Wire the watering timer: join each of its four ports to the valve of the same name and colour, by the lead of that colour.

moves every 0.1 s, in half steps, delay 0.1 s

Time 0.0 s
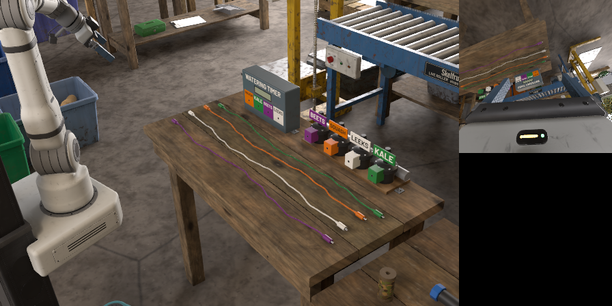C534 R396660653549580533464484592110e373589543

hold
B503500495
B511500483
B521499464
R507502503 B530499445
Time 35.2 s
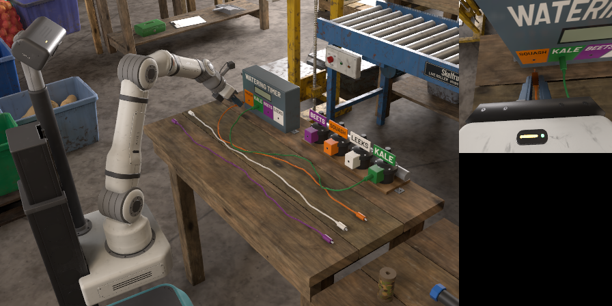C534 R500742701552579533553500415012e427660606

hold
hold
R502500502
R506500504
R508500506
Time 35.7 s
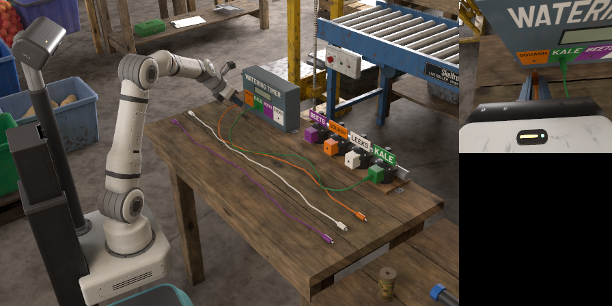C534 R501742701552579533554500416012e427660607

R508500506
R510498506
R510498506
R510498506
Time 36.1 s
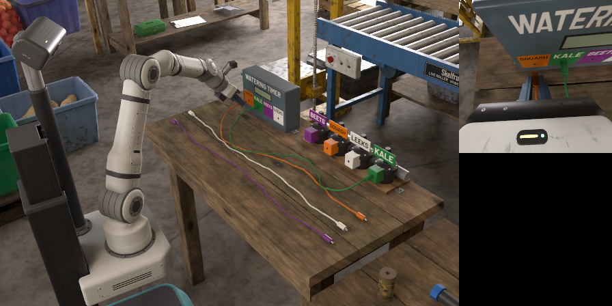C534 R503742703552579533554500416012e429661608

R508500504
R508500504
R510500506
R510500506
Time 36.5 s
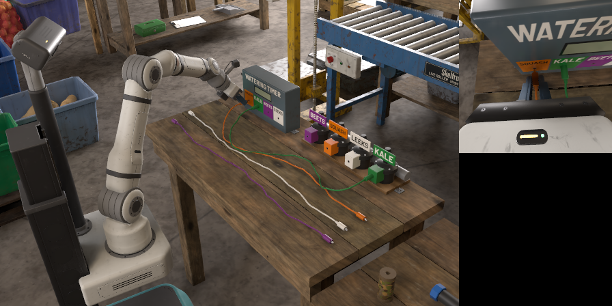C534 R505742703552579533553500416012e430662610

R510500508
R512500508
R514500510
R514500510
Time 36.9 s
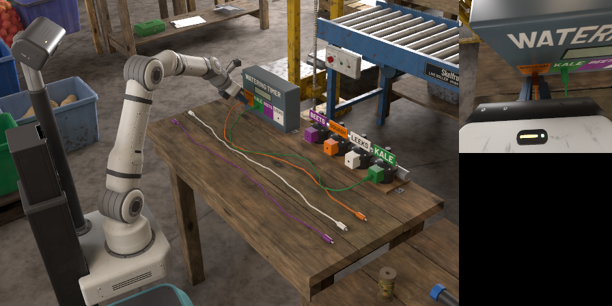C534 R506742704552579532553500415012e431663611

R514500510
R516500510502500498500
R518500512
R502502502500500500500
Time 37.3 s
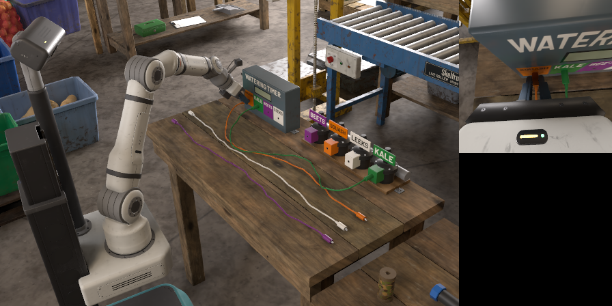C534 R506742705551580532553500415012e431663611

R502502502502500498500
hold
hold
hold
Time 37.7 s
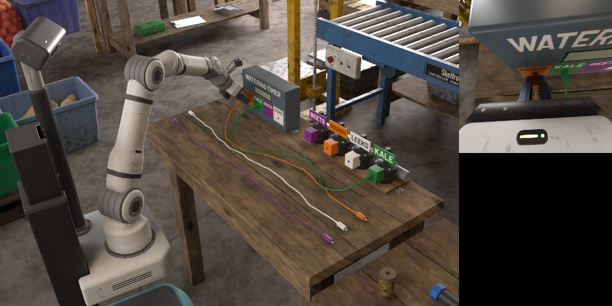C534 R506742705552579532553500415012e431663611

hold
R500500500502500498500
R498500500
hold
hold
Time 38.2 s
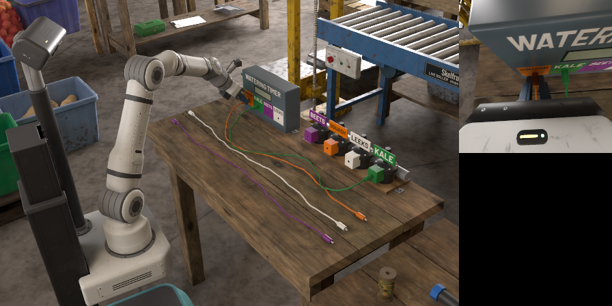C534 R506742705553578533553500415012e431663610

R498498498500500500523
hold
hold
hold
hold
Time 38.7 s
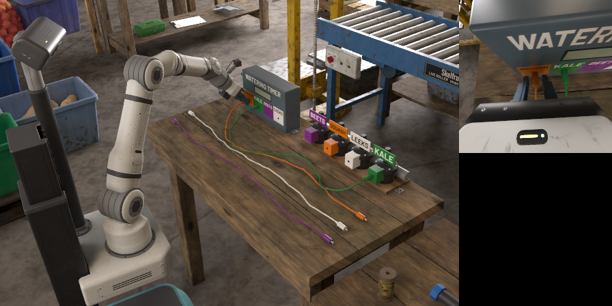C534 R506742704553578533553500415035e430662610

hold
R494490490
R484470474500504500500
R489456444500510500500
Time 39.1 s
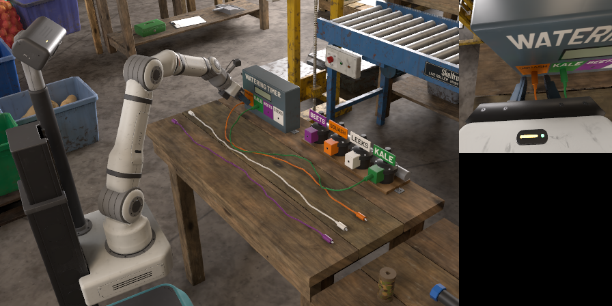C534 R505739702553578532552500415035e429661607

R509456410500518500500
R533468386500524500500
R549482381500528500500
R559492383498530500500
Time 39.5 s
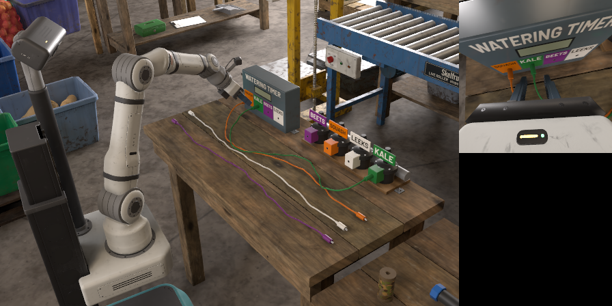C534 R510732680558578524538500407035e425655595

R563496383498532500500
R561496383500534500500
R561498383500534500500
R561496383500534500500
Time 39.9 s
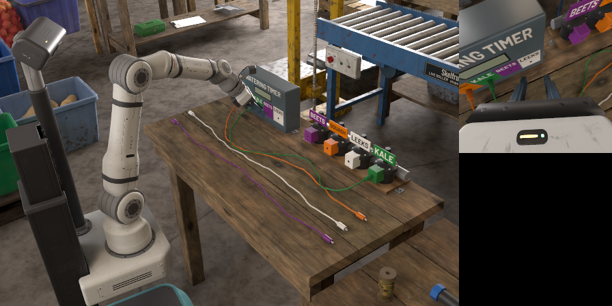C534 R524731654562578509514501401035e425653587

R561496383498536500500
R561498383498536500500
R561498383500536498500
R559498381500538498500
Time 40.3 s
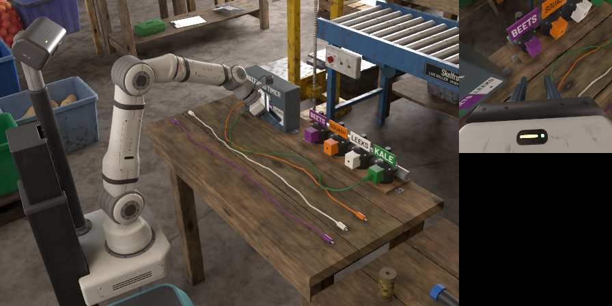C534 R537731629562578493487501401035e428653583

R555500381498538500500
R555502381498538500500
R555504381500536498500
R553504381500536498500
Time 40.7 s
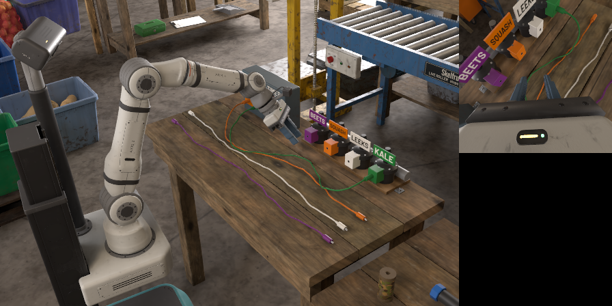C534 R549731603558578476461501408035e435654580

R553506381498536500500
R553504383498536500500
R553506383500534500500
R551506383500532498500
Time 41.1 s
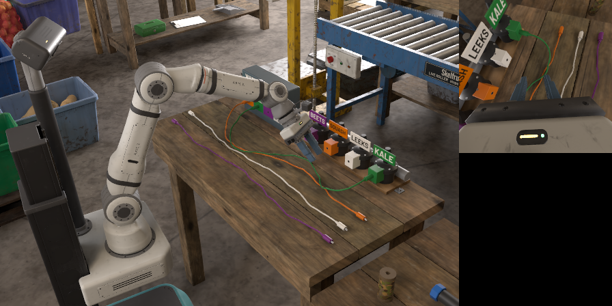C534 R560732577549578461438500422035e445658577

R551510383498530498500
R551518385498530500500
R553528387500528500500
R547532404500524500500
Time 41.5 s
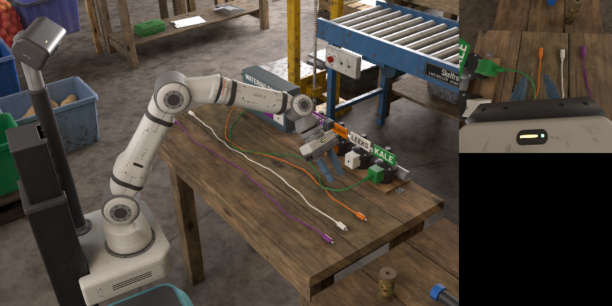C534 R571736552539578451422500438035e459665571

R537532428498518498500
R526528454498510498500
R516520474
R508508488500502500500
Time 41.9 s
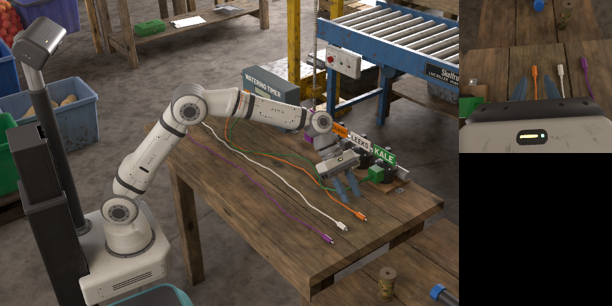C534 R577742540535578448416500445035e467671568

hold
R500500500
hold
hold
hold
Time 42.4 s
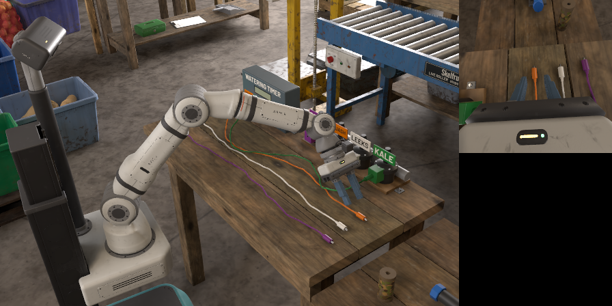C534 R578743539534578447416500446035e468671568

R506510492500498500493
R514522484
R518534478
R516536480
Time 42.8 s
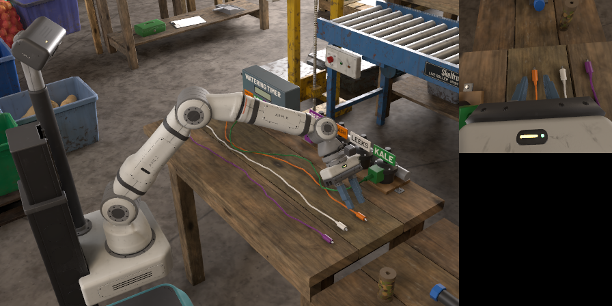C534 R580747536535578448417500445028e470674566

R510530484
R506520490
R504512496
hold
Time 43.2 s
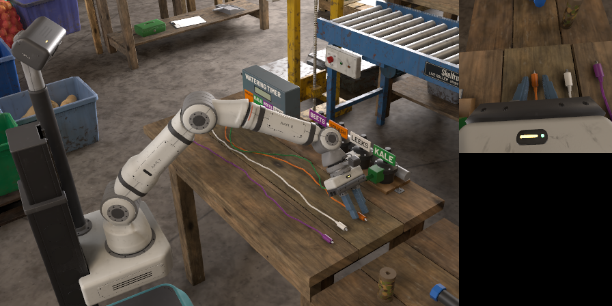C534 R582752534535578448417500445028e473676565

R500500500
R498500500500500500471
hold
hold
R500498500
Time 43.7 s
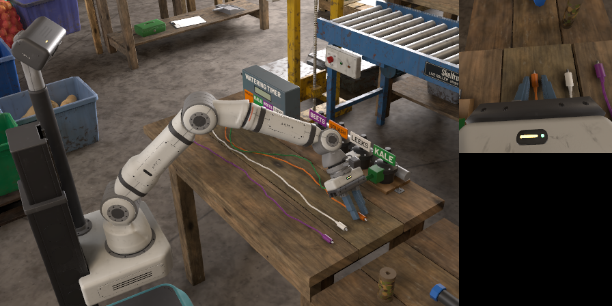C534 R582752534535578448417500445015e473676565

hold
hold
hold
hold
R496474510500494500500
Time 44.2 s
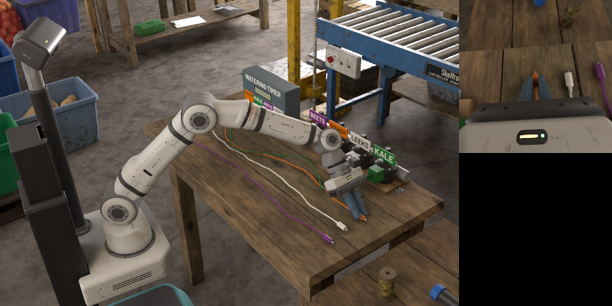C534 R582752534535578448417500445012e473676565

R492446522500484500500
R486432544500468500500
R483436564500456500500
R479450578500450500500
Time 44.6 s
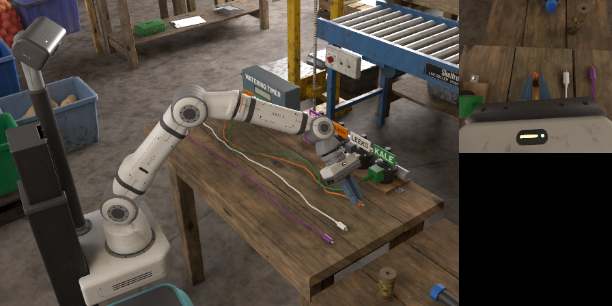C534 R579740543545578456431500428012e463668567

R479466582500446500500
R479478582500446500500
R477484582500448500500
R475488580500448500500
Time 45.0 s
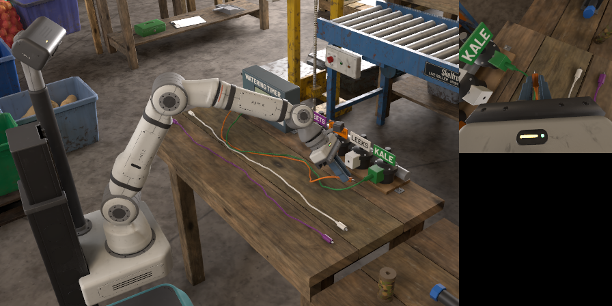C534 R574734561559577477464500407012e451660569

R473492580500446502500
R469494578500446502500
R465498578502446500500
R461502580502446500500
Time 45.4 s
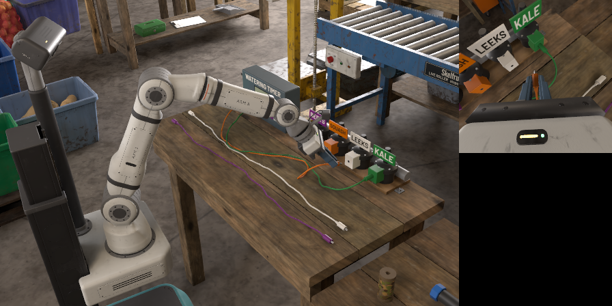C534 R568733579563578502504500400012e443656570

R459506582500446500500
R457518586500446500500
R461528584500448500500
R483536570500458502500
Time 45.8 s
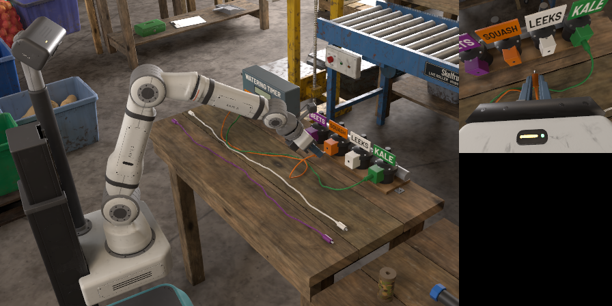C534 R558737599556578528545500411012e439655571

R507538552500472502500
R516526532500486500500
R514508516
R508500506
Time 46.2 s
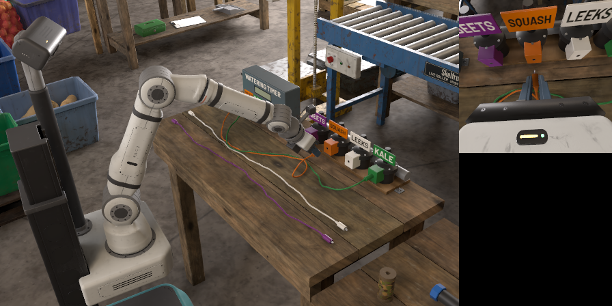C534 R561742605553578533553500415012e445658572

hold
hold
hold
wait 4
R504500502
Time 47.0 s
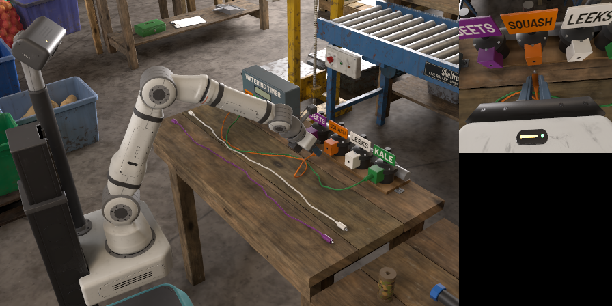C534 R561742605553578533553500415012e446658573

R508500506
R510500508
R508498506
R508498506
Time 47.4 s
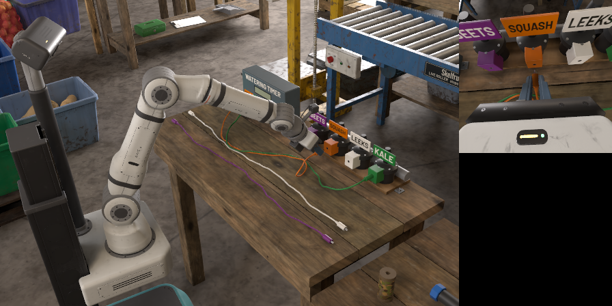C534 R563742606553578533553500415012e447659573

R510500506
R510500506
R510500506
R508498506
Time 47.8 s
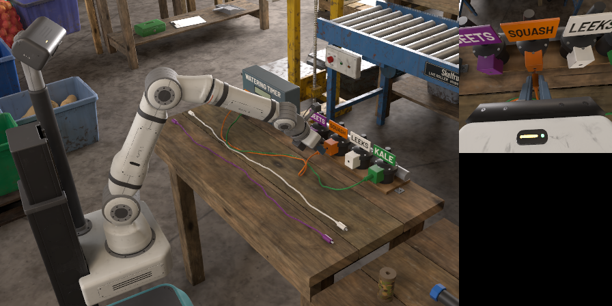C534 R565742607553578533553500415012e449660574

R508500506
R510500506
R512500508
R514500508
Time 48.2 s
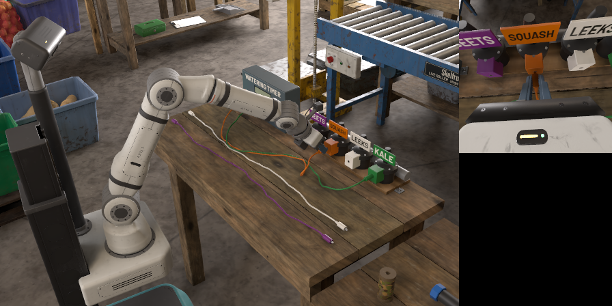C534 R566742608553578533553500415012e451660574

R516500510
R518500512
R518500512
R516500510
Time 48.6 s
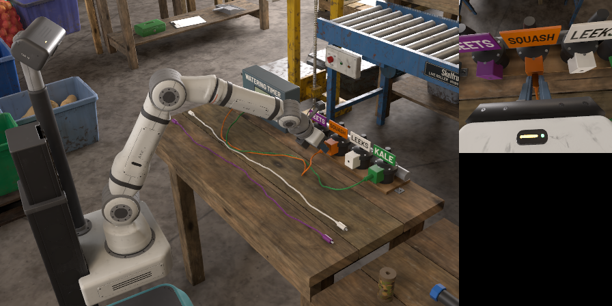C534 R568742609552579533553500415012e452661575

R518500512
R502502502500500500500
R504502502502500498500
hold
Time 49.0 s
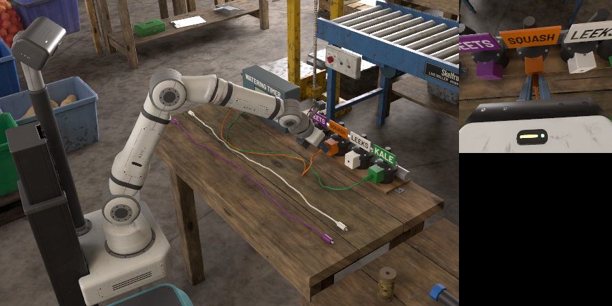C534 R568742609552579533553500415012e452661575

hold
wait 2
R500500500500500496500
R498500500
hold
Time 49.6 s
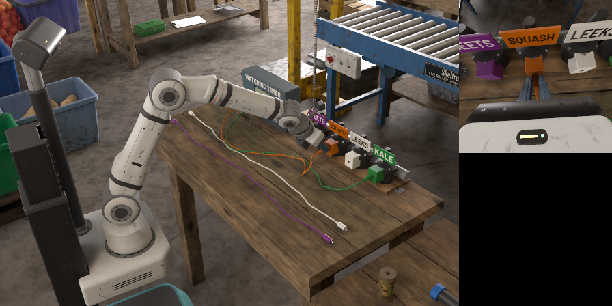C534 R567742609553578533553499415012e451661574

hold
R498500498500500500523
hold
hold
hold
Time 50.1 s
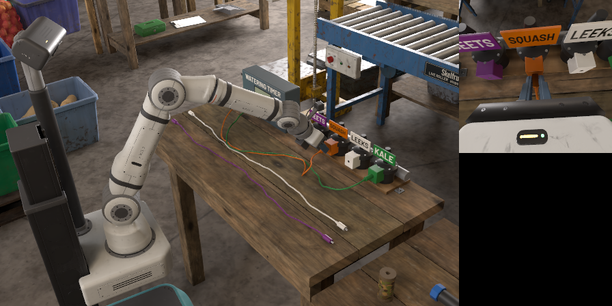C534 R567742609554578533553499415026e451661574

hold
hold
hold
hold
R492488492500502500500
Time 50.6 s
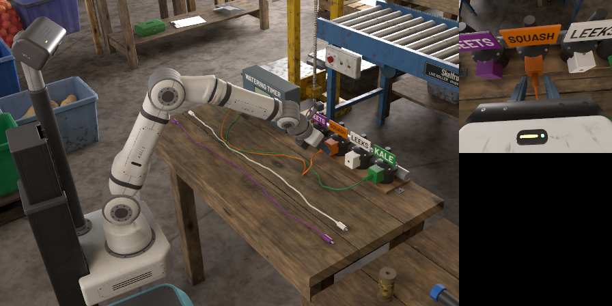C534 R567742608553578533553499415035e451660574

R480470476500508500500
R476456452502520500500
R483456424502538500500
R495466410500550502500
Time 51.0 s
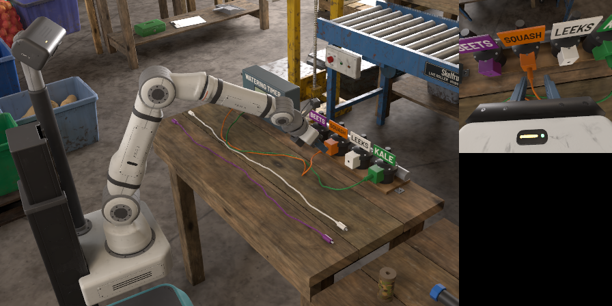C534 R563734598558578525539500408035e442656572

R505478408500552500500
R511490410500554500500
R509494412500554500500
R507498414498554500500
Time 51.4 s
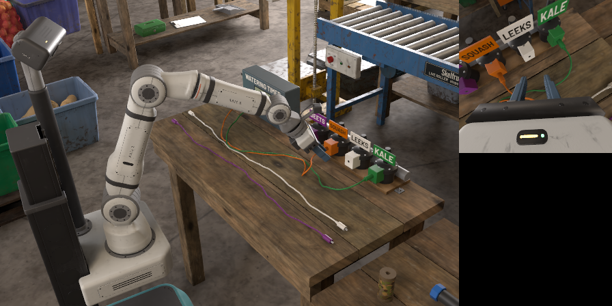C534 R565731579563578501500501400035e440655570

R503500414498554500500
R497502416500554500500
R491502416500554500500
R487506414500554500500
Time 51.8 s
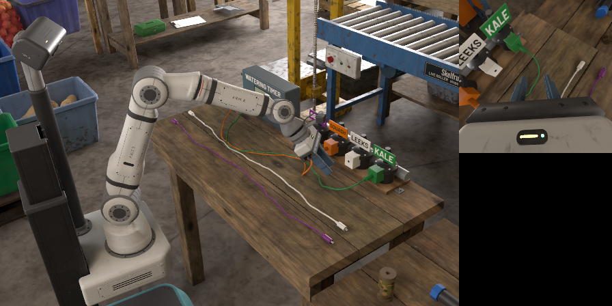C534 R564731558557578473457500410035e442656569

R483512414500554500500
R485520414500554500500
R491528412500554500500
R501536420500548500500
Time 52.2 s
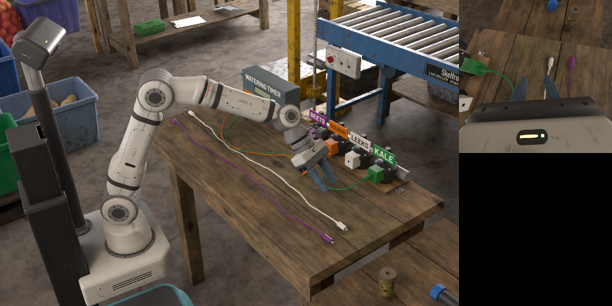C534 R561736539541578453425500434035e448658567

R507538436498538500500
R510532458498526500500
R508522476
R504510488
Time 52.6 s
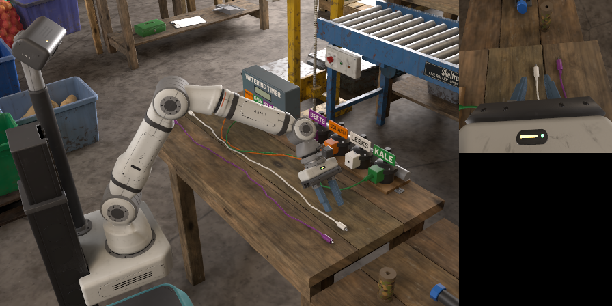C534 R563742531534578447416500446035e456663565

hold
hold
hold
R506510492500500500493
R512524484
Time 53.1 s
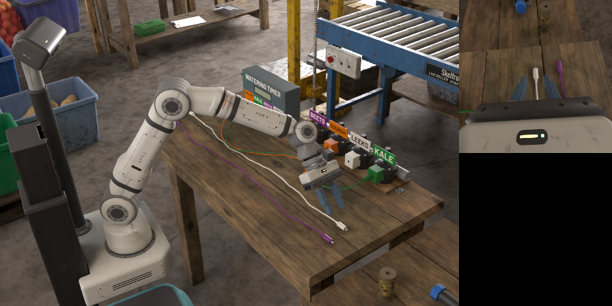C534 R563743530534578447416500446035e457664564

R514534478
R512536478
R508530484
R506522490
